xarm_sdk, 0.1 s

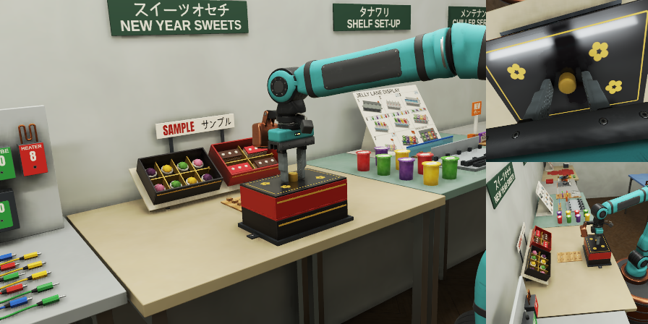R 404 282 970, 0 0 -100, -37 93 0, 44. Camera -618 602 1246, 96 -18 -22, -20 -98 -7
arm.set_servo_cartesian([404.2, 281.7, 969.6, -179.9, 0.2, -158.5])
arm.set_gripper_position(338)

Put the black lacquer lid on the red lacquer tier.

arm.set_servo_cartesian([404.2, 282.1, 978.0, -179.9, 0.2, -158.5])
arm.set_gripper_position(647)
